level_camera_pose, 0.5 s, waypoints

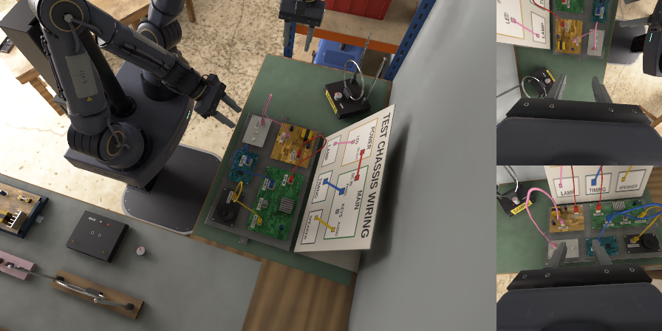R -66 851 589, 70 68 -23, -31 0 -95, 50. L 117 693 723, -6 98 -20, -95 0 32, 50. Base. Camera 1029, -2 90 44, 100 3 0
R484713397570568477469500405050 L529673431494598480405500532050 B500500500

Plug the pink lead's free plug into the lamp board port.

done
